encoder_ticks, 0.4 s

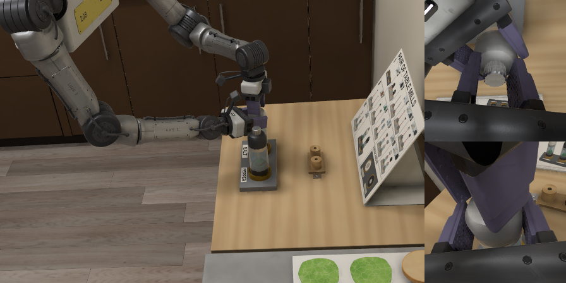R joints 9 -8 -40 61 -29 7 27, 473 152 982, 70 69 -18, 70 -72 0, 55. L joints 24 20 -40 92 30 -98 36, 472 152 1021, 0 -1 -100, 3 100 -1, 34. Torso joints 638. Base. Camera 998 -1519 2127, -31 76 -57, 95 30 -11
2151,1960,1593,2747,1723,2133,2360,55,2317,2274,1595,3094,2393,936,2463,34,638,0,0,2048

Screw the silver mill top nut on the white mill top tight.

2151,1961,1591,2748,1724,2131,2361,45,2254,2179,1734,3096,2258,880,2935,34,637,0,0,2048
